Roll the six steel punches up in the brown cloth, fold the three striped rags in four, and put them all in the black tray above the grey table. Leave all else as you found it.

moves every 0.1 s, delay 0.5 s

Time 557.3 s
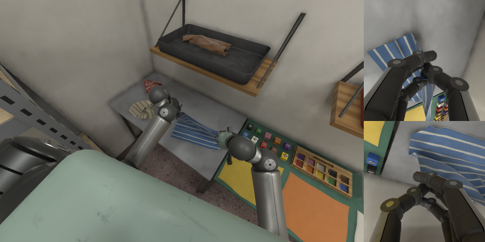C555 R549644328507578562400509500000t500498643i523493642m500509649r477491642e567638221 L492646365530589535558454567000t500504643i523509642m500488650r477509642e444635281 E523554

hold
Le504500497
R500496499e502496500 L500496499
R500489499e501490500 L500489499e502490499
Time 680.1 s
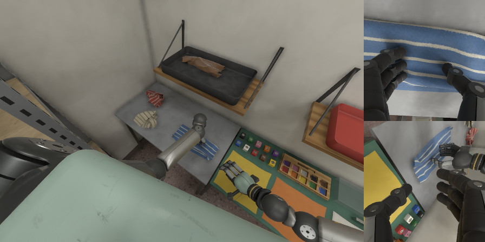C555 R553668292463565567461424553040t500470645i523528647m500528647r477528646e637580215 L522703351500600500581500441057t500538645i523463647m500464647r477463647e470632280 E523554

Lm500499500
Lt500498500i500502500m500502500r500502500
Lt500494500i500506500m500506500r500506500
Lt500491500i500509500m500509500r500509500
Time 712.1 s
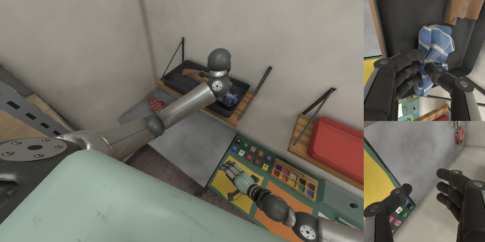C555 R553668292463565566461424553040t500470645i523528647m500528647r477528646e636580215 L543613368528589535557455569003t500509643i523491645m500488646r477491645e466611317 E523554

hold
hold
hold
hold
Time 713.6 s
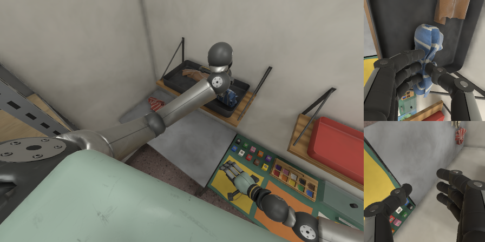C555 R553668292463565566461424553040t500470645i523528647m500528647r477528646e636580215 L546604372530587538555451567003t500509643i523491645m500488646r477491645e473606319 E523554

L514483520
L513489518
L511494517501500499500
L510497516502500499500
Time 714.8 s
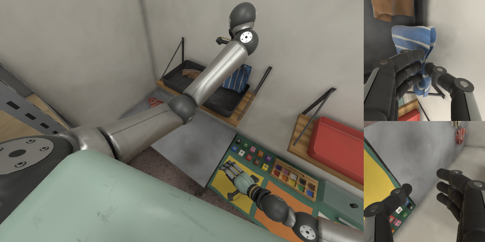C555 R553668292463565567461424553040t500470645i523528647m500528647r477528646e636580215 L564589396533585541555448566003t500509643i523491645m500488646r477491645e498584318 E523554

hold
hold
hold
hold
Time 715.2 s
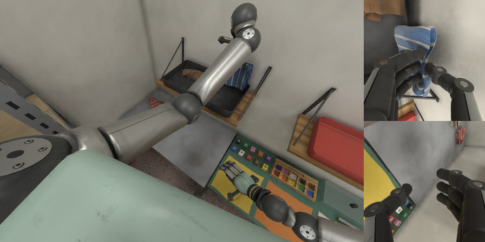C555 R553668292463565566461424553040t500470645i523528647m500528647r477528646e636580215 L566589400534584542554446565003t500509643i523491645m500488646r477491645e500582317 E523554

hold
hold
hold
hold
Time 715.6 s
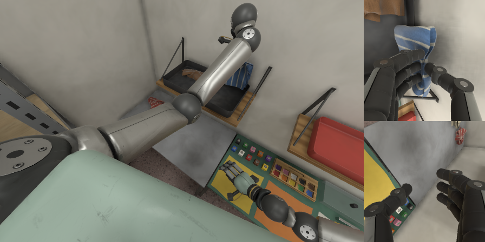C555 R553668292463565566461424553040t500470645i523528647m500528647r477528646e636580215 L566589400534584542554446565003t500509643i523491645m500488646r477491645e500582317 E523554

L497505498
L497510498499500501500
L497512498
L496511496499500501500
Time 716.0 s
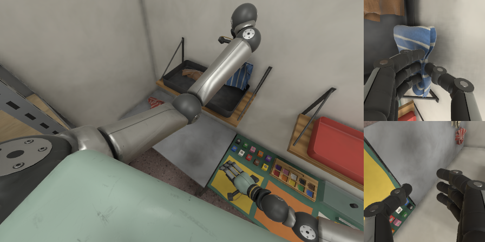C555 R553668292463565566461424553040t500470645i523528647m500528647r477528646e636580214 L566589399534584542554446565003t500509643i523491645m500488646r477491645e500582317 E523554

L494510494
L493508492498500501500
L492508491498500501500
L491510490498499502500
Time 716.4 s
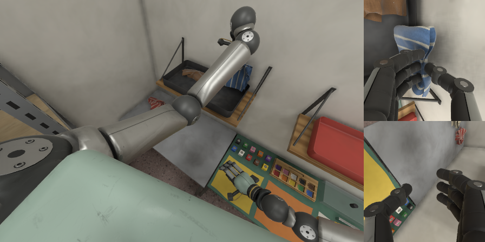C555 R553668292463565566461424553040t500470645i523528647m500528647r477528646e636580215 L566592399533585541554447565003t500509643i523491645m500488646r477491645e500584316 E523554

L490512489497500502500
L489513488497500502500
L489515487497500502500
L489514487497500502500
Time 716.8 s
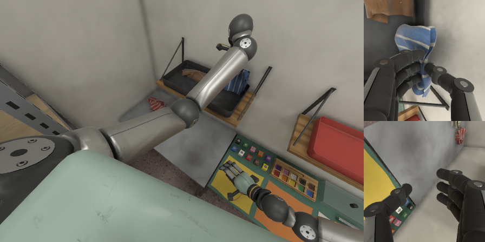C555 R553668292463565566461424553040t500470645i523528647m500528647r477528646e636580215 L564597397532586539555449566003t500509643i523491645m500488646r477491645e498588316 E523554

L488514487496500503500
L489514487496500503500
L489515487497500503500
L490514487497500502500
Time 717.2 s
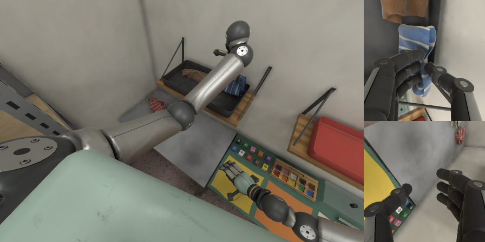C555 R553668292463565566461424553040t500470645i523528647m500528647r477528646e636580215 L561603392529589536556454568003t500509643i523491645m500488646r477491645e494593316 E523554

L490512488496500502500
L490511489497500502500
L490511490497500502500
L491511489497500503500
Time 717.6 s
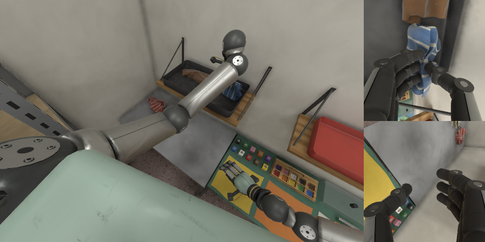C555 R553668292463565566461424553040t500470645i523528647m500528647r477528646e636580215 L557610386525591532558460571003t500509642i523491645m500488646r477491645e489598316 E523554

L492509490497500503500
L492508491496500503500
L492508491496500503500
L493507492496500503500
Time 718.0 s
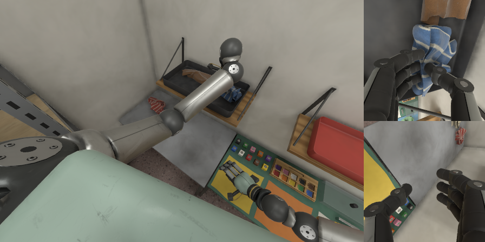C555 R553668292463565566461424553040t500470645i523528647m500528647r477528646e636580215 L553616381522594528559465572003t500509642i523491645m500488646r477491645e485602316 E523554

L495504495
hold
hold
hold
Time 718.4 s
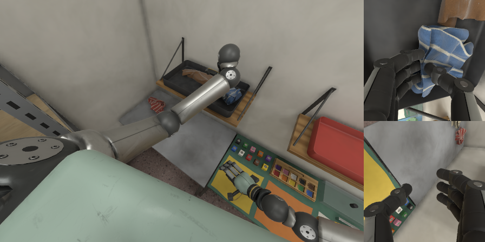C555 R553668292463565566461424553040t500470645i523528647m500528647r477528646e636580215 L550620377518596522561471574003t500509642i523491645m500488646r477491645e482603316 E523554

hold
hold
hold
hold
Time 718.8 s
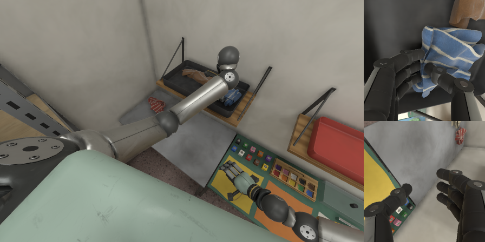C555 R553668292463565566461424553040t500470645i523528647m500528647r477528646e636580215 L549622376516597520561475575003t500509642i523491645m500488646r477491645e482603316 E523554

Lt500497499i500499500m500504499r500501500
L498498498t500504501i500495501m500499500r500495501
L497498497t500511502i500490501m500493500r500490501
L497498498t500514502i500489501m500492500r500489501
L497498497500500499500t500512502
L496496496501500499500t500507501i500495501
L496496496502500499500e497506497
L496495496502500498500r500499500e498507496
L495493495502500498500e496507496
L494490494503500498500e495507496
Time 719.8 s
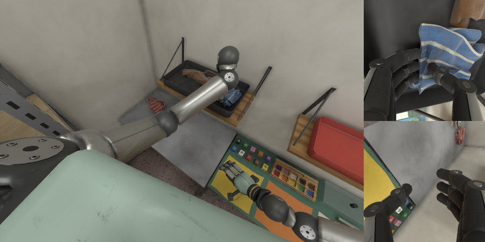C555 R553668292463565566461424553040t500470645i523528647m500528647r477528646e636580215 L549622375516597520561475575019t500518644i523482646m500482646r477482646e481604317 E523554

L494490493503500498500e495508495
L493489493503500497500e495508495
L492486494505502496500
L490481495507503495500
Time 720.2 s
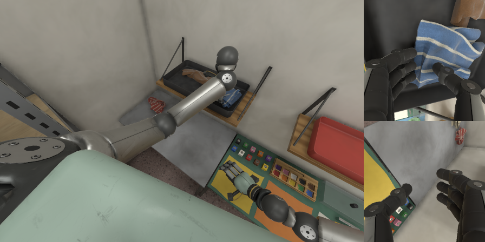C555 R553668292463565566461424553040t500470645i523528647m500528647r477528646e636580214 L548620374518596522561471574025t500523645i523479647m500479647r477479646e478606316 E523554

L488478496509505494500
L488477497510506494500
L492485498507504496500
hold
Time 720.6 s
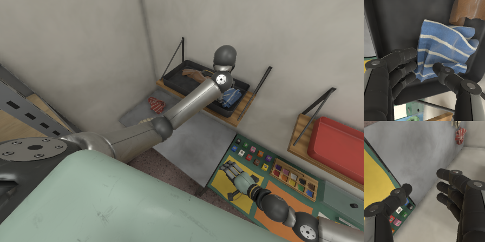C555 R553668292463565566461424553040t500470645i523528647m500528647r477528646e636580215 L545615371522594527560465572026t500523645i523479647m500479647r477479646e474610314 E523554

hold
hold
hold
hold
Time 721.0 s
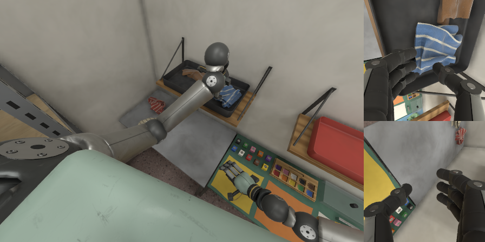C555 R553668292463565566461424553040t500470645i523528647m500528647r477528646e637580215 L542606370532587537561451562026t500523645i523479647m500479647r477479646e469613314 E523554

L486499491505505498500t500504500i500496500m500496500r500496500
L475500484511511496500t500507500i500493500m500493500r500493500
L470501481513513495500m500493500
L471500481513513495500
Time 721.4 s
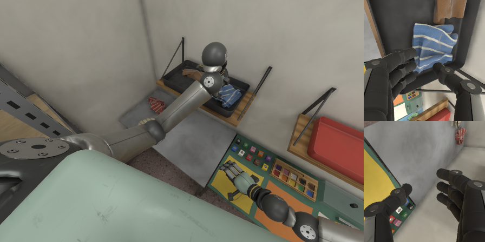C555 R553668292463565566461424553040t500470645i523528647m500528647r477528646e636580215 L542606370532587538561450562026t500523645i523479647m500479647r477479646e469613313 E523554

L472500482512513495500
L473501482512513495500
L474502484513513495500
L473503486513512497500
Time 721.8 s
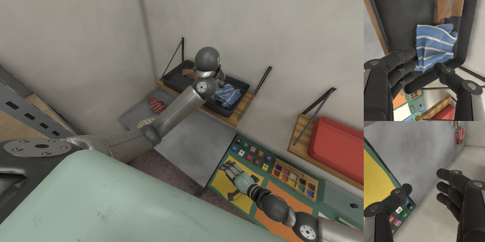C555 R553668292463565566461424553040t500470645i523528647m500528647r477528646e636580214 L535606366540581543565442549034t500526645i523475647m500475647r477475646e460622306 E523554

L473507489510510503500
L474510494506508510500
L474513499505507514500
L474515503504506516500
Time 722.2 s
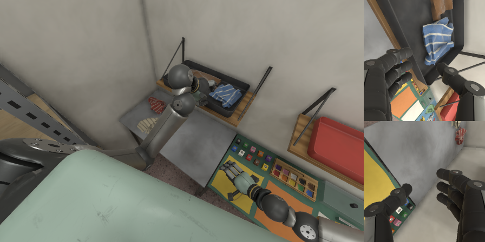C555 R553668292463565566461424553040t500470645i523528647m500528647r477528646e637580215 L524606358555569548567430524040t500529645i523472647m500472647r477472646e461633284 E523554

L475517503503506518500
L475517503504506518500
L476517502504506517500
L476516502504506517500
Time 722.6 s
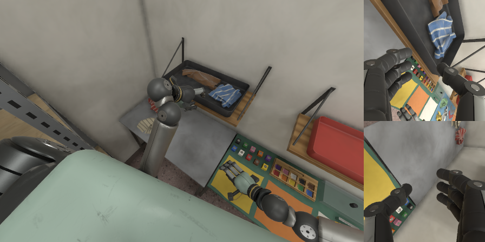C555 R553668293463565567461424552040t500470645i523528647m500528647r477528646e636580216 L512610355557567549575434504040t500530645i523472647m500472647r477472646e457636276 E523554

L476516503504506517500
L475519505503506517500
L470524510501508514500
L464529515500511512500
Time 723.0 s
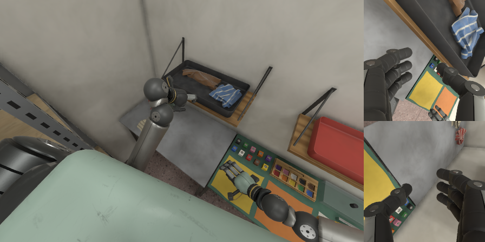C555 R553668292463565566461424553040t500470645i523528647m500528647r477528646e637580215 L502617356542577548589456493040t500530645i523472647m500472647r477472646e443636279 E523554

L463532516499512511500
L463533517499512511500
L462533518499512512500
L465530517499511511500
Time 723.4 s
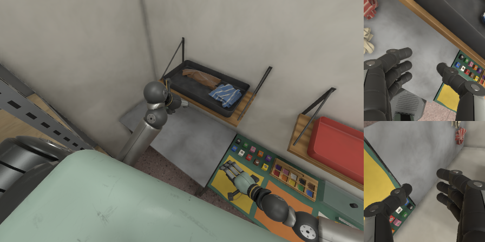C555 R553668292463565566461424553040t500470645i523528647m500528647r477528646e637580215 L491626359526583549596481482040t500530645i523472647m500472647r477472646e433635279 E523554

L478518510499507507500
hold
L498499500
hold
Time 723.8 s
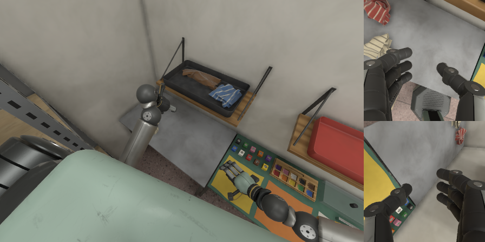C555 R553668292463565566461424553040t500470645i523528647m500528647r477528646e637580215 L474641366520588543593496465040t500530645i523472647m500472647r477472646e441638272 E523554

R499500499
R499503499e500504501 L500503499e502503500
R499509500e500510501 L499509499e502509500
R499515499e500516500 L499515499e501516501
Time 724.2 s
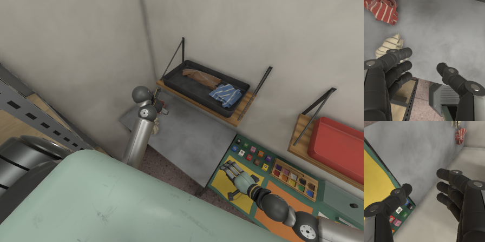C555 R553668292463565566461424553040t500470645i523528647m500528647r477528646e637580215 L467647370516590540590504457040t500530645i523472647m500472647r477472646e443638271 E523554

R499520499e500520501 L499520499e501520500
R499525499e499524502 L499525499e503521498
R499524499e499523502 L499524499e503521498
R499521499e500521501 L500521499e501520500
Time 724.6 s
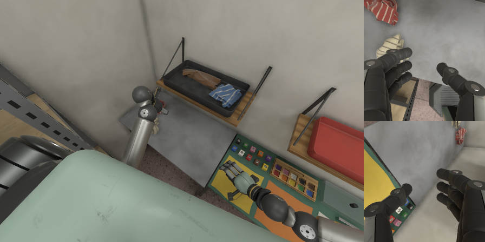C555 R553669292463565567461424553040t500470645i523528647m500528647r477528646e637581215 L467648370515590541590504457040t500530645i523472647m500472647r477472646e443639271 E523554

R499519500e500520501 L499520499e500520501
R499519500e500520501 L499520499e500520501
R499519499e500520501 L499519499e501520501
R499519499e500520500 L499519500e500520501
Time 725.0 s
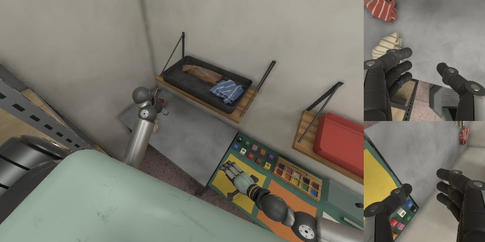C555 R553670292463565566461424553040t500470645i523528647m500528647r477528646e636582215 L467649370515590541590504457040t500530645i523472647m500472647r477472646e444639270 E523554

R499519499e500520500 L499519499e500520502
R500519499e500520501 L499519499e500520501
R500519499e500520501 L499519499e500520501
R499519500e500520500 L499519500e500520502
